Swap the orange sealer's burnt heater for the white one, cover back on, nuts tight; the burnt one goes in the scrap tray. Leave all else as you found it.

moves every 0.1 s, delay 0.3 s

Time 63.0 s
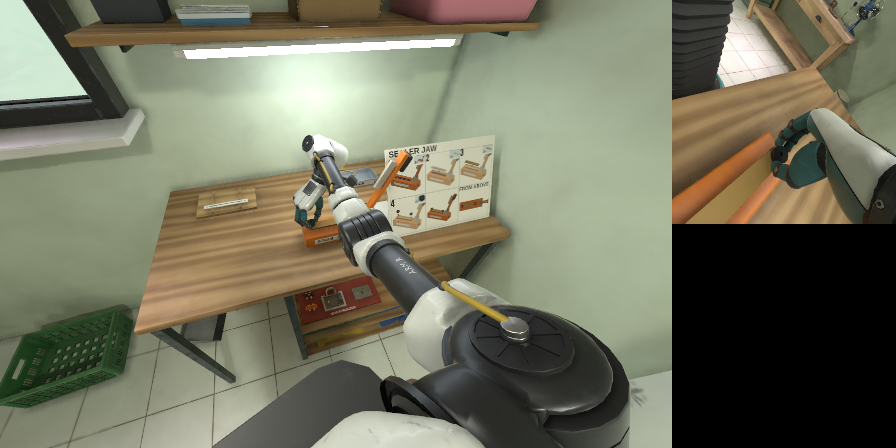C547 R483644384500600500426500433019t515529624i524563626m506563625r490543556l478542551e517596327 E466545

R501498498500543500500t500495500i500507500m500506500r500498504l500498504
R500497498500548500500t500497500i500504500r500499503l500499503
R500499498500553500500t500499500r500499506l501498505
R499499498500556500500l501500503
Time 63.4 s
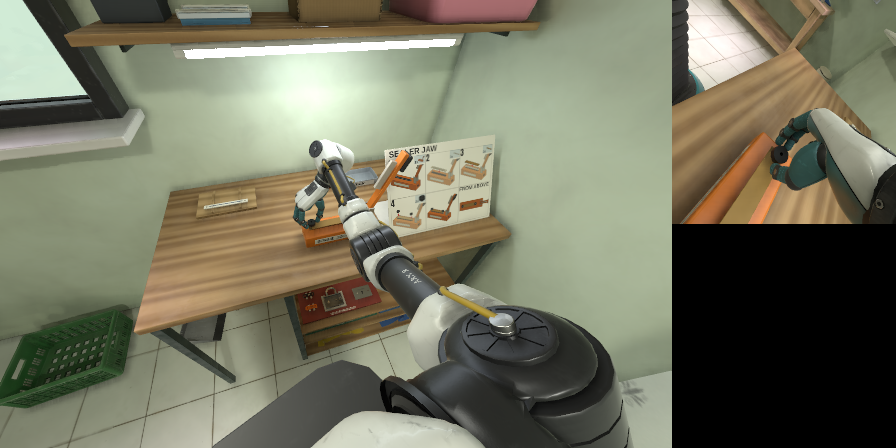C547 R483644384501600500409500459029t515525625i524569626m506568625r490542556l478542551e523604323 E466545

R499499498501558501500r500500504l500500503
R498498498501559501500r500500502l500500502
R499499499500558500500r500500502
R499499499500557499500l501500501
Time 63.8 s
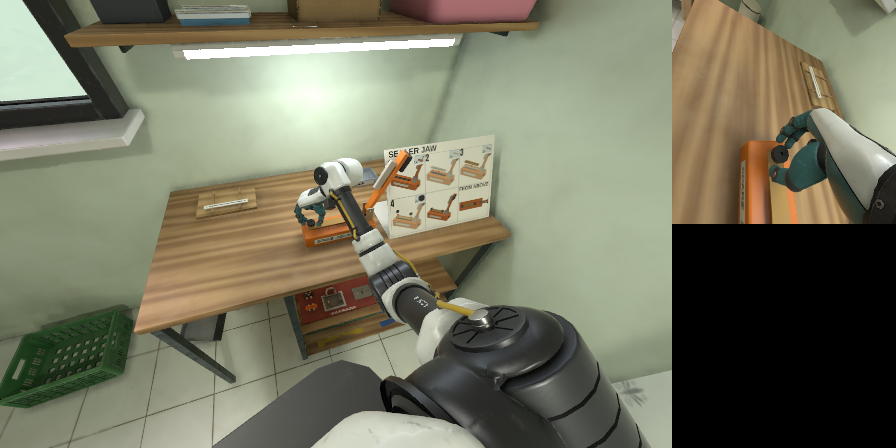C547 R483644384501600499406501533033t515523625i524571626m506571625r490541563l478540557e534618311 E466545

R500499499500559499500l501500501
R499499499500560499500r500499501
R499499499500562498500
R499499498499563498500
